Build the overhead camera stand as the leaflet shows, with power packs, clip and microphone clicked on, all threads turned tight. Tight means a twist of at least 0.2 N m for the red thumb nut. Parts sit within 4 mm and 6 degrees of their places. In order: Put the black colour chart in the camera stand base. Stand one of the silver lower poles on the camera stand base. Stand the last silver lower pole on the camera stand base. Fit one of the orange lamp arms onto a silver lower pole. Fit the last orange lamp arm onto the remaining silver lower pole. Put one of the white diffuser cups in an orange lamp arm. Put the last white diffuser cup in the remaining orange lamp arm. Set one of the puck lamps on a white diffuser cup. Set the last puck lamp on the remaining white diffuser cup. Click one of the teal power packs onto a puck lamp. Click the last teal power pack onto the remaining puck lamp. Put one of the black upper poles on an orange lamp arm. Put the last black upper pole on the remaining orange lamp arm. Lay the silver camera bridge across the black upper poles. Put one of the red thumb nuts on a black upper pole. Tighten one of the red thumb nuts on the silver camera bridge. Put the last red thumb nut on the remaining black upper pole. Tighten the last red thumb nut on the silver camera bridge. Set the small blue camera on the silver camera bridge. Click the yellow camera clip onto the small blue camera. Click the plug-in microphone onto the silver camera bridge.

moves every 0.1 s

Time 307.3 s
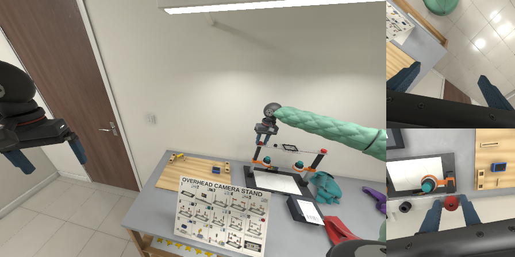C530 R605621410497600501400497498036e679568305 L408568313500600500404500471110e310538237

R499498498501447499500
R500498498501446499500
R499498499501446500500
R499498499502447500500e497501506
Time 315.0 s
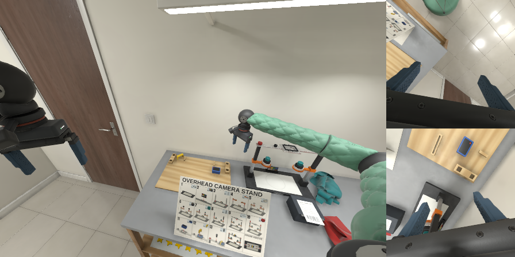C530 R574634415500600500449500586084e664586325 L408569312500600500404500471110e310538237

R466523505500482500500
R468524505500482500500e476519522
R469525503500481500500e477517520
R471526503501481500500
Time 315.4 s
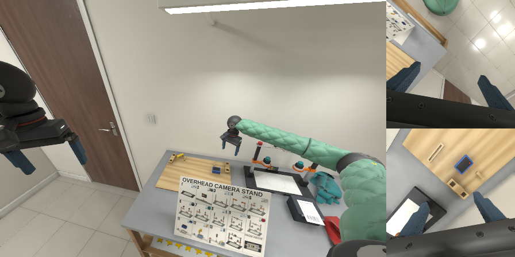C530 R560645417500600499427500568084e655593333 L408569312500600500404500471110e310538237

R473529503501481500500
R477532502500482500500
R478535502500481501500
R483536502500481501500
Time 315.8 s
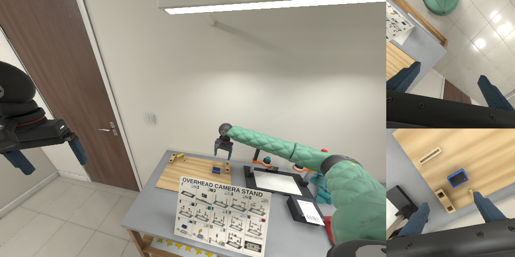C530 R550659419500600500411500546084e648601338 L408569312500600500404500471110e310538237

R486538501500482500500
R489538500501484500500
R492537500501486500500e486514506
R496531499500490500500
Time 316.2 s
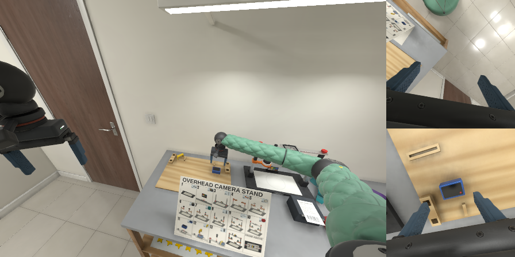C530 R545676419500600500403500523084e643607339 L408569312500600500404500471110e310538236

R498524499500495500500
R499516499
R500510499
hold
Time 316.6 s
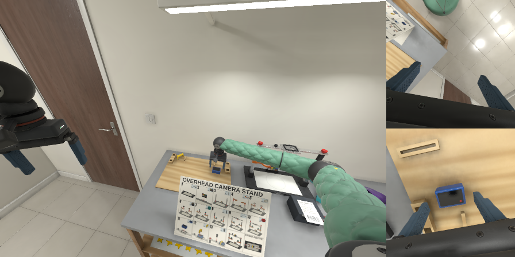C530 R545684419500600499402500519084e641610339 L408568312500600500404500471110e310538236

hold
hold
R500503500
R500509500501502500500
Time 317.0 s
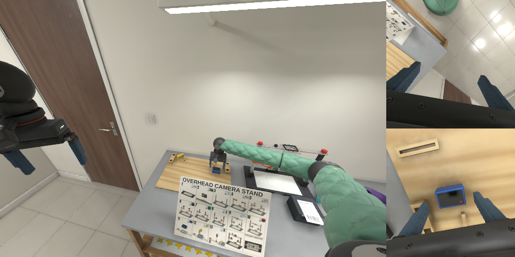C530 R545685420500600500402500519084e641610339 L408568312500600500404500471110e310538237

R499515500
R499516499500502500500
R500513499
R501507499
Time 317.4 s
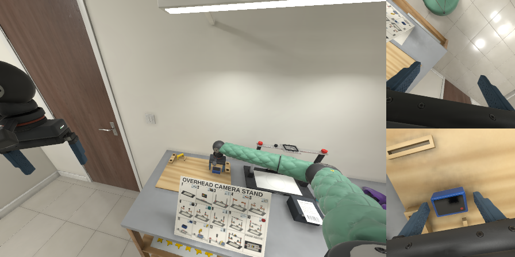C530 R544691420500600500402500522084e640613339 L408568312500600500404500471110e310538236

R501503499
R500501499
R500500499
hold
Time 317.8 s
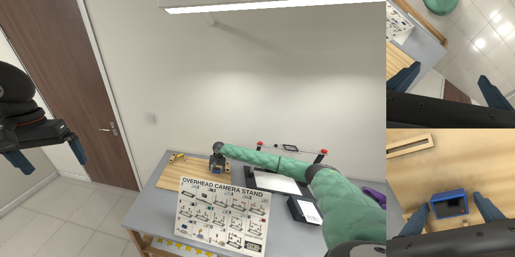C530 R544693420500600500402500522084e639614339 L408568312500600500404500471110e310538237

R500499499501500500460
R500499499500500500460
R500498499500500500460
R500498499500500500460
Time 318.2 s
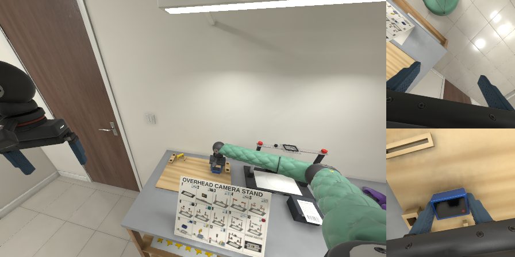C530 R544693420500600500402500522059e639614339 L408568312500600500404500471110e310538236

R500498499500500500490
R500498499500500500490
R500498499500500500490
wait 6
R501498499
hold
hold
hold
R500491499
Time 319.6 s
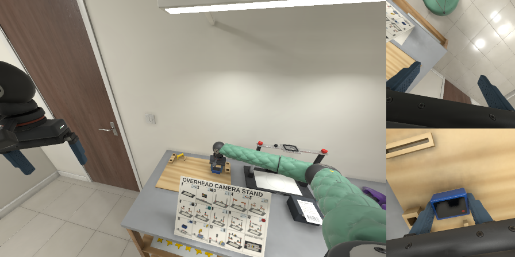C530 R544693420500600500402500522059e639614339 L408568312500600500404500471110e310538236

R500483499
R501468500e500489506
R501456499e503484506
R503446499e504482506
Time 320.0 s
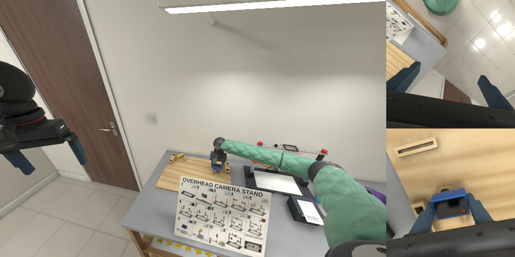C530 R545682420500600500402500522059e642609339 L408568312500600500404500471110e310538236

R503443498500500500500e504483505
R506443498e504482505
R508444497
R510445497
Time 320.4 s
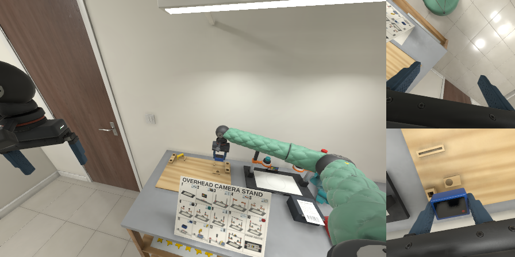C530 R547658419500600500402500522059e646600339 L408568312500600500404500471110e310538236

R512446497
R515449497
R518451495
R519454495
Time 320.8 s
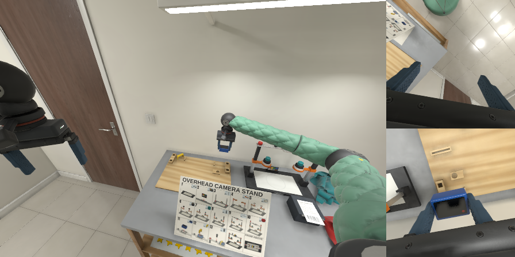C530 R553637418500600500402500522059e651592338 L408568312500600500404500471110e310538236

R521459495e509482497
R522465494
R524468495
R526472494
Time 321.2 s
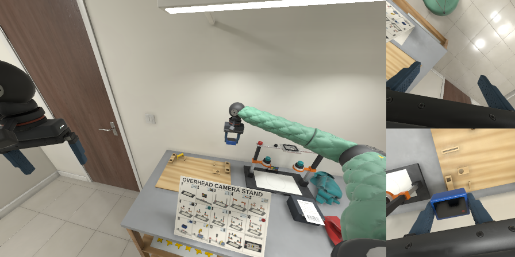C530 R563622417500600500402500522059e658584333 L408568312500600500404500471110e310538237

R529474493
R532477492
R535479492
R539483491
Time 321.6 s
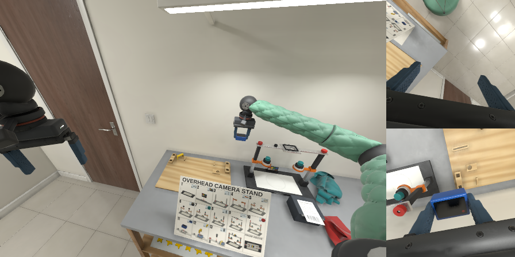C530 R576613414500600500402500522059e665578326 L408568312500600500404500471110e310538237

R545486490
R550487489
R553486489
R554486488
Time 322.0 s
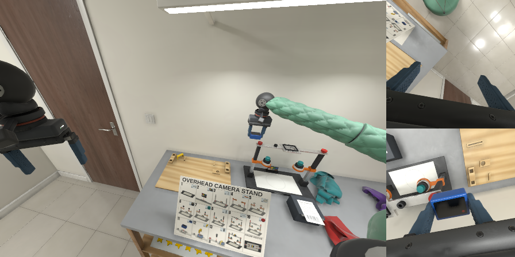C530 R596608410500600500402500522059e675570312 L408568312500600500404500471110e310538237

R555487488
R553488488
R553489488
R551493489
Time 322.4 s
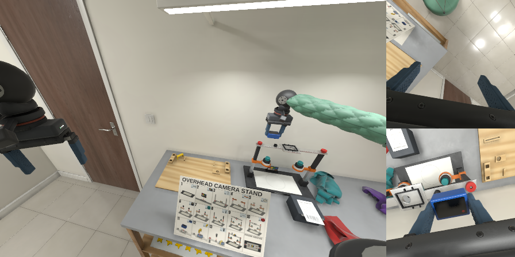C530 R619604406500600500402500522059e683560296 L407568313500600500404500471110e309539237

R550497489
R544502490
R537506491
R529513493
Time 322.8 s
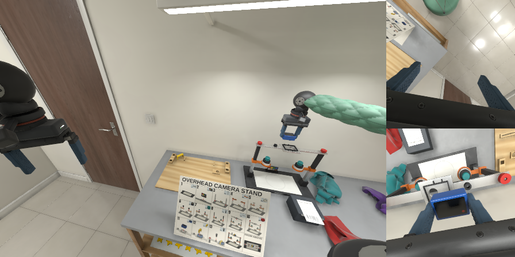C530 R638605403500600500402500522059e686552285 L407568313500600500404500471110e309539237

R523517494
R515521496
R509521497
R503515497
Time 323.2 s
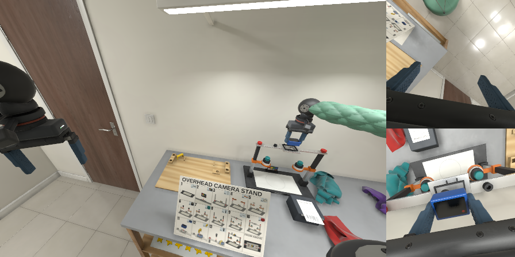C530 R646614401500600500402500522059e687550282 L407568313500600500404500471110e309539237

R500509497
R499503498
hold
hold
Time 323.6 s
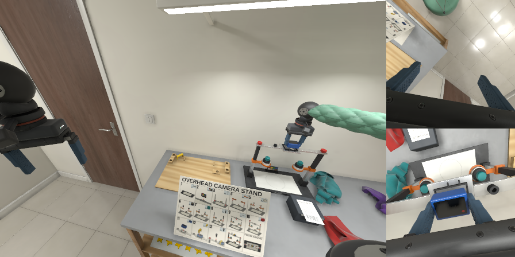C530 R646617401500600500402500522059e687549281 L407568313500600500404500471110e309539237

hold
hold
R498498499
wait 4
R498499498
